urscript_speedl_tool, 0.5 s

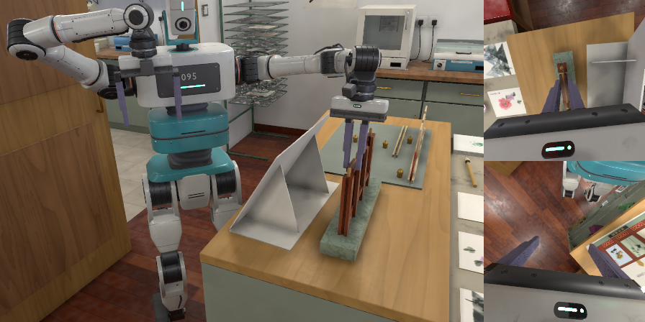R -250 335 1016, 0 100 0, 96 0 28, 128. L 268 438 908, -5 99 -12, -90 1 44, 19. Base. Camera 663, -1 42 91, 100 3 0

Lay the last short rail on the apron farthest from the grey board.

speedl(in_tool([0.000, 0.000, 0.000, 0.00, 0.00, 0.00]), a=5) # right
rq_move(0) # right
speedl(in_tool([-0.003, 0.001, 0.023, 0.00, 0.00, 0.00]), a=5) # left
rq_move(255) # left
set_base([0.000, 0.000, 0.000])
